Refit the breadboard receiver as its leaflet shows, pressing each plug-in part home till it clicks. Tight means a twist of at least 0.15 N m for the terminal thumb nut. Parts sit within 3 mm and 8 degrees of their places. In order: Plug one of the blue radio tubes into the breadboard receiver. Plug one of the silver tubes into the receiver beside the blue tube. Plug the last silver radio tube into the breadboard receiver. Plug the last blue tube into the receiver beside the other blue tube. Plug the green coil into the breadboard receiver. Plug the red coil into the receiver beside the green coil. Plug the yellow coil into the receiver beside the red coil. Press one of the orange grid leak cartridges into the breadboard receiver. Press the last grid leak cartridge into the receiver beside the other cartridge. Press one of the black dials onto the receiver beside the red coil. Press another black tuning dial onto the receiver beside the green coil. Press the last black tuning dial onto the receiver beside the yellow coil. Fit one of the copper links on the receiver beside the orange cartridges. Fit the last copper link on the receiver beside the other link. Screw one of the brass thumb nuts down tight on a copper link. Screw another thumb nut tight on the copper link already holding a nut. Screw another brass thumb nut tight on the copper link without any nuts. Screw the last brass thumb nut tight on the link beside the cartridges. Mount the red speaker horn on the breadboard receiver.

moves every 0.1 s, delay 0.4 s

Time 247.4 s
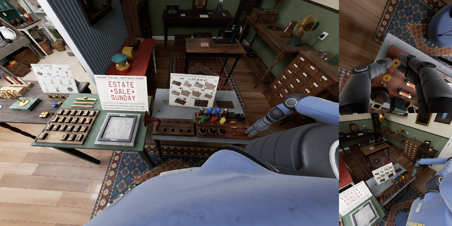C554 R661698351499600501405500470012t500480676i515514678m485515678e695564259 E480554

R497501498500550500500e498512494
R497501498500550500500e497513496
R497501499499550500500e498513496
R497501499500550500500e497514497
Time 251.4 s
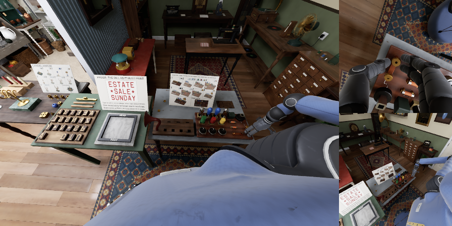C554 R661697351499600500408499460025t500476676i515523678m485523678e696559262 E480554

R498500499500450500500
R498500498500450500500e500493506
R498500499500450500500
R499500499500450500500e500494505
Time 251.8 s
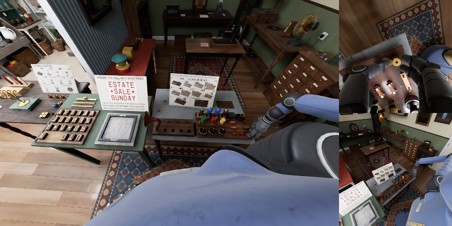C554 R660698352499600500460499408025t500476676i515523678m485523678e696555266 E480554

R499500499500450500500
R498500498500450500500e500494504
R498500497500450500500
R499500498500450501500e500495502
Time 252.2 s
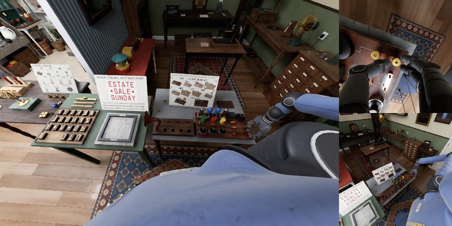C554 R660697351500600499533499406025t500476676i515523678m485523678e696551269 E480554

R500500498500451501500
R500500498501459500500e501496501
R499500498500478500500
R499500499500493500500
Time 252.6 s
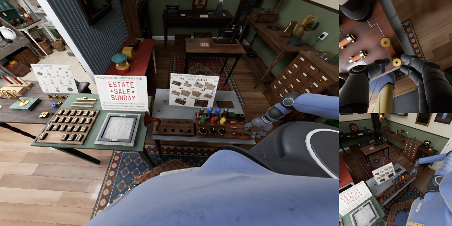C554 R659698351501600499588499452025t500476676i515523678m485523678e696549271 E480554

hold
hold
R499501499500501500500t500505500i500495500m500495500
R498501499500506500500
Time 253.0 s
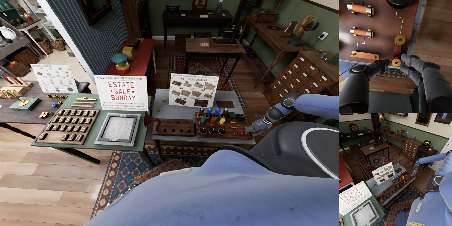C554 R660698350500600499600500506025t500476676i515523678m485523678e696547271 E480554

R499501500500523500500i500495500m500495500e501504499
R499500501500540500500t500505500i500495500m500495500
R499500501500548500500t500505500i500501500m500495500e501507496
R500500500500550499500t500501500i500499500m500499500
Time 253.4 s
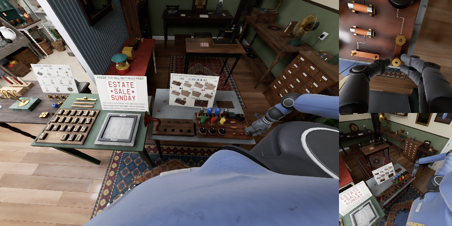C554 R660698350500600499600500507024t500476676i515522678m485522678e696547271 E480554

R500500500500550499500t500502499i500497499m500497499e501508494
R500501500500550499500t500505497i500494498m500495497
R500501500500550500500t500507497i500494498m500494497e500508496
R500500500500550500500t500507497i500494498m500494498
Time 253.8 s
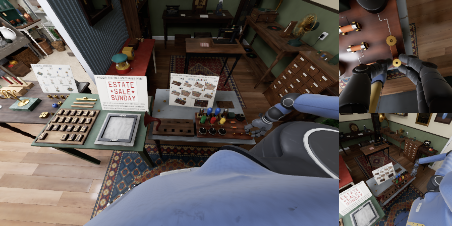C554 R659698351500600499591500459014t500482677i515518678m485518679e696549271 E480554

R500500500500550500500e500509494
R500500499500550499500
R500500499500550499500e500509494
R500500499500550500500
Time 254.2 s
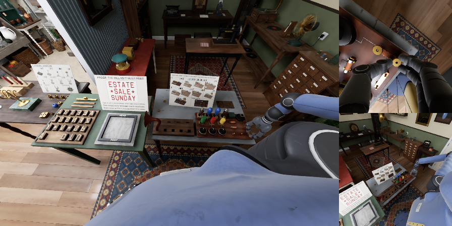C554 R660698351500600499539499408013t500482676i515517678m485517678e696552269 E480554

R500500499500550500500e500510492
R500500498500550500500
R500500498500550500500e499511493
R499500498500550500500e499511493
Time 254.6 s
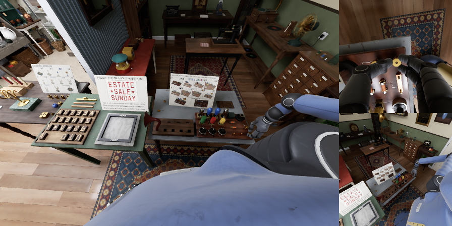C554 R660698351500600500467500405013t500482676i515517678m485516678e696555266 E480554

R499500498500550500500e499512492
R499500498500550500500e499511493
R499500498500550500500e499510493
R499500498500550499500e499510494
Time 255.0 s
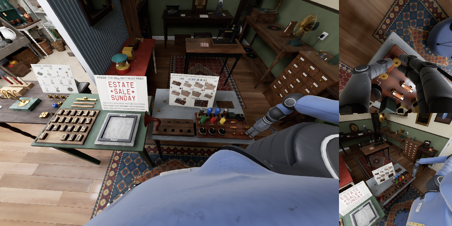C554 R661698351499600500412499452013t500482676i515517678m485516678e696559263 E480554

R499500498499550500500e498513496
R498500498500550500500
R498500498500550500500e498512494
R498500498500550500500e498513493
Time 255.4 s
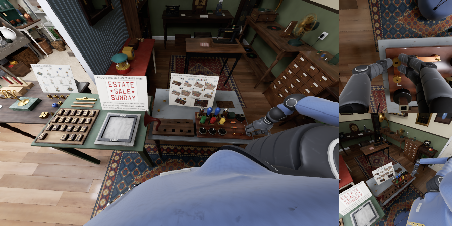C554 R661698351499600501403499524013t500481676i515516678m485516678e695563259 E480554

R498500498500550500500e497515495
R498500499499549500500e498513497
R498500499499550500500
R498500499500551500500e497513497
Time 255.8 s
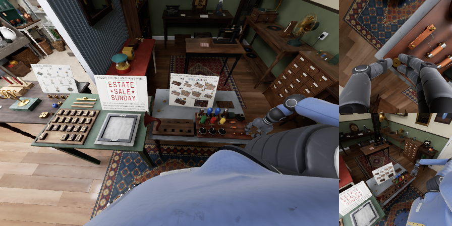C554 R661698350500600501444499583013t500481676i515516678m485516678e695568256 E480554

R498500499500550499500e497514495
R499500499500550500500e497513495
R499500500500549500500e497513498
R499500500500538500500
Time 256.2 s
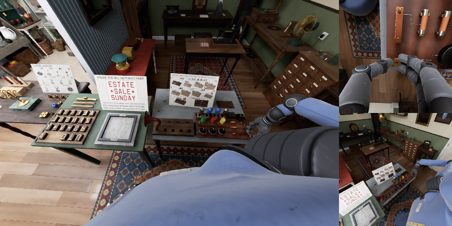C554 R660698350500600500515500599013t500482676i515517678m485516678e694573255 E480554

R499500499500520500500
hold
hold
hold
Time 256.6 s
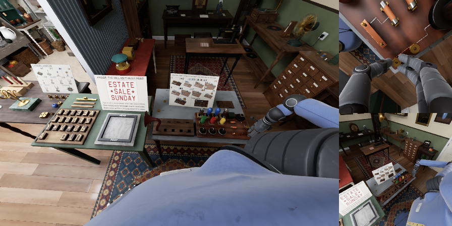C554 R660698350500600500577500564013t500482676i515517678m485516678e692579252 E480554

Rt500503499i500497499m500497499
R500499499500498500500t500500499i500499500m500499500e503487505
R500499499500489500500t500498500i500502500m500502500e505478510
R500499498500478500500t500498500i500503500m500503500
R500499498500473500500t500497500i500504500m500504500e502490504
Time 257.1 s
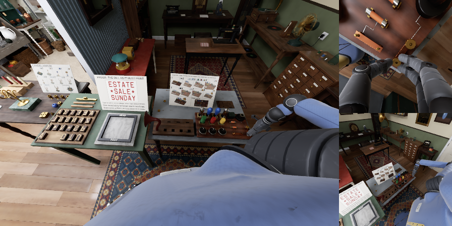C554 R660698350500600500587500549013t500482676i515517678m485516678e692580252 E480554

R500500499500472500500
R500500500500465500500t500499500m500502500e502491504
R500500500500457500500m500502500e502491504
R499500499500453500500t500499500
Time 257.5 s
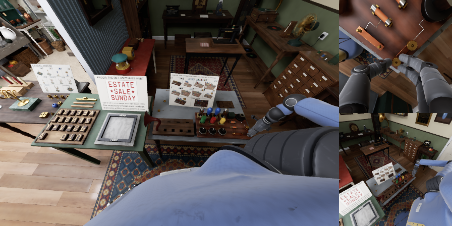C554 R660698350500600500579500562016t500480676i515519678m485518678e694573254 E480554

R499500499500452500500t500499500e502489505
R500500500501452500500
R501500500501452500500e501491503
R501500500500451500500e501491506
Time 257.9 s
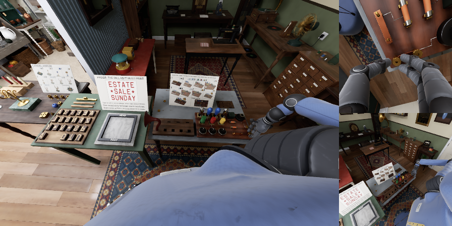C554 R661698350500600500538500593021t500478676i515522678m485521678e694570256 E480554

R500500500500451500500
R500500501500450500500e501490509
R500500500500450500500
R500500500500450500500e501490507
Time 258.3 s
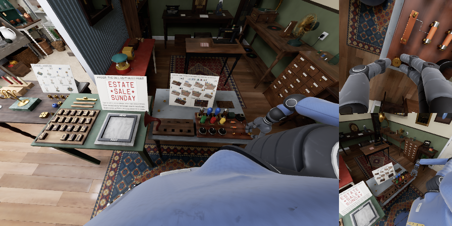C554 R661698350500600501468499595023t500477676i515521678m485522678e695565258 E480554

R499500501501450500500e500493507
R499500501501450500500
R499500500500450500500e500492509
R499500501500450500500
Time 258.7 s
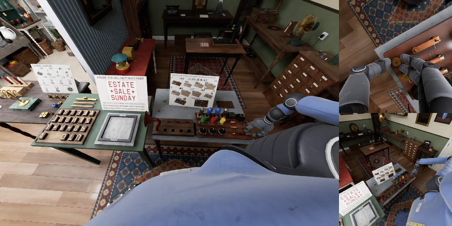C554 R661698350500600500413500549023t500477676i515521678m485522678e696560261 E480554

R498500501500450500500e500492509
R498500500500449500500
R498500500500450500500e500494507
R498500500501450500500
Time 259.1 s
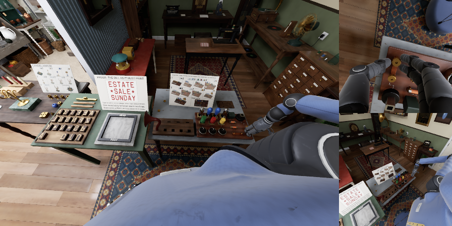C554 R661698351500600500403500477023t500477676i515521678m485522678e696556264 E480554

R498500500501450500500e500494504
R499500499500449500500
R498500500500450500500e500493507
R498500499500450500500e499496505
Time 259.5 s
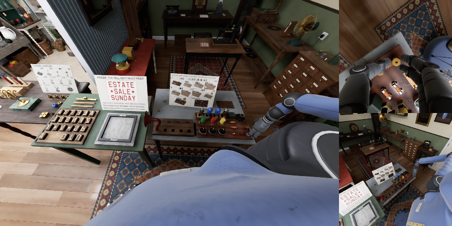C554 R661698351500600499444499417023t500477676i515521678m485522678e696553268 E480554

R498500499500450500500
R499500498500450500500e501494505
R499500498500450500500
R499500498500450500500e500495504
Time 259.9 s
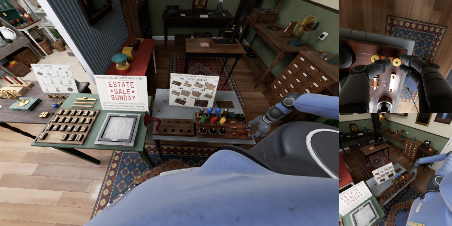C554 R660698351500600499515499401023t500477676i515521678m485522678e696549270 E480554

R498500498500450500500
R499500498500451501500e500496501
R499500498500457501500
R499500498500476500500
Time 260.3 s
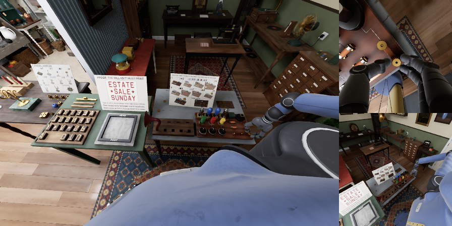C554 R660698351500600499578499437023t500477676i515521678m485522678e695547272 E480554

hold
R499500499501499500500
hold
hold
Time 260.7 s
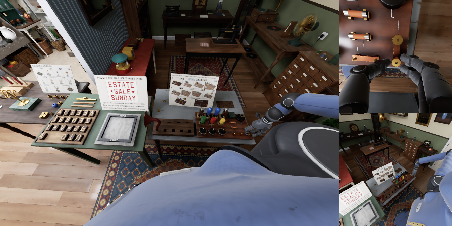C554 R660698351500600499600500502023t500477676i515521678m485522678e695545273 E480554

R499501499500502500500t500504501i500494500m500494500
R499501500500506500500
R499501500500522500500t500505500i500494500
R499500501500539500500t500506500i500499500m500499500e500505500
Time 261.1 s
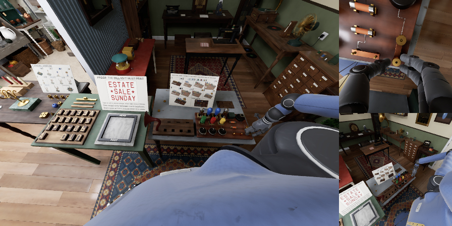C554 R660698350500600500600500509023t500477676i515521678m485522678e695544273 E480554

R500500501500548500500t500503499i500498499m500497499e501510497
R500500500500550500500t500505498i500496498m500494498
R500500500500551500500t500506497i500494498m500492497e501506497
R500500500500551500500m500493497
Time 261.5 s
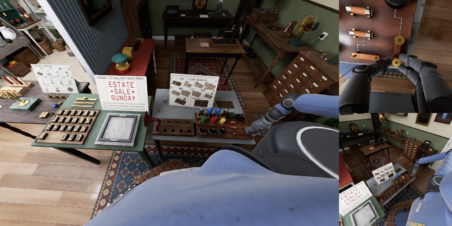C554 R659698351500600500600500495015t500480677i515517679m485518679e695544273 E480554

R500500500500550500500t500507497i500494498m500493497e499507497
R500500500500550499500e500509496
R500500500500550499500m500493498
R500500499500550500500e500508495
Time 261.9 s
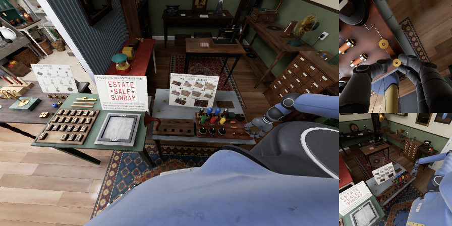C554 R660698351500600500572500430013t500482677i515516678m485517678e695547272 E480554

R500500499500550500500
R500500499500550500500e500507495
R500500499500550500500e500508494
R500500499500550500500
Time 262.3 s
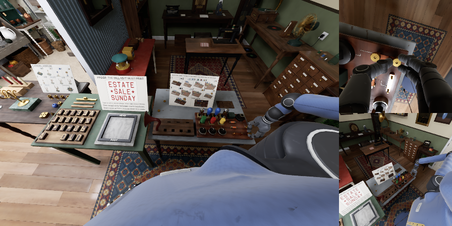C554 R660698351500600500505500400012t500482676i515516678m485517678e696550270 E480554

R500500499500550500500e500509493
R499500499500550500500
R499500499500550500500e500510492
R499500499500550500500e499512494
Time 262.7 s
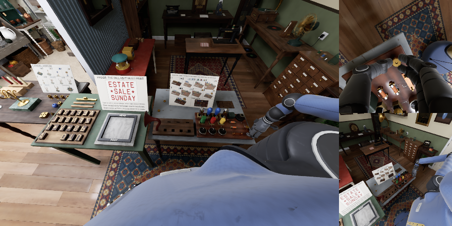C554 R661698351499600500437500422012t500482676i515516678m485516678e696553267 E480554

R499500498500550500500
R499500498500551500500e499510494
R499500499499550500500e499512495
R499500499499550500500
